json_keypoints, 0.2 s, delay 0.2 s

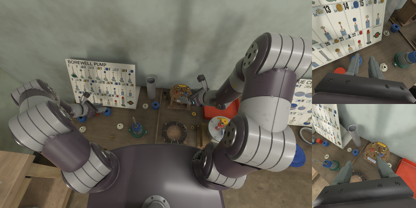R 418 -172 288, 57 38 -73, 57 -82 1, 70. L 440 325 132, 50 -46 -73, -68 -73 0, 29. Base. Head -1 60. Camera 9 -3 916, 50 -1 -87, -2 -100 0
{"right": {"points": [349.8, -218.1, 375.6, 392.2, -135.3, 287.5, 443.6, -209.1, 288.7]}, "left": {"points": [380.0, 380.3, 220.4, 422.9, 306.9, 132.3, 456.3, 342.6, 132.3]}, "base": [0.0, 0.0, 0.000], "head": [-0.015, 1.049]}

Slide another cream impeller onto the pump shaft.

{"right": {"points": [350.0, -218.0, 375.6, 392.3, -135.3, 287.4, 443.8, -209.1, 288.7]}, "left": {"points": [380.0, 380.8, 220.2, 422.9, 307.2, 132.2, 456.2, 342.9, 132.1]}, "base": [23.1, -79.8, 0.043]}
